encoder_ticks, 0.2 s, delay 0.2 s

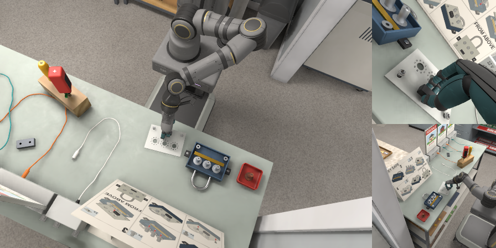R joints -91 69 -87 137 114 53 -68, 436 94 19, 1 0 -100, 99 13 1, 9, tips 13 26 105, 19 47 106, 3 48 105. Torso joints 529. Base. Camera 779 216 990, -39 -7 -92, -39 92 9
1011,2832,1063,3601,3344,2646,1274,9,13,26,105,19,47,106,3,48,105,529,0,0,2048

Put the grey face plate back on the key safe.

964,2834,1039,3640,3392,2621,1260,0,14,43,99,17,35,101,4,43,103,529,0,0,2048
